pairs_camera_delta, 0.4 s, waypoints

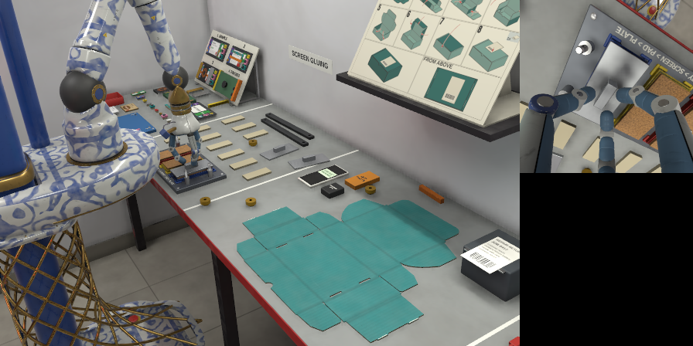R -210 -43 1713, 12 91 40, -48 -30 82, 29, tips 0 -24 146, 18 12 146, -19 12 146. Base. Camera 808, -7 -88 -47

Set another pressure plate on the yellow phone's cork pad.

position x=+65 y=-34 z=-6 rotation rx=+0.4 ry=+0.6 rz=+0.8 grip=+2 thumb thumb_x=+0 thumb_y=-1 thumb_z=+0 index index_x=+1 index_y=+1 index_z=+0 middle middle_x=-1 middle_y=+0 middle_z=+0 | base forward=+0 left=+0 turn_left=+0.0
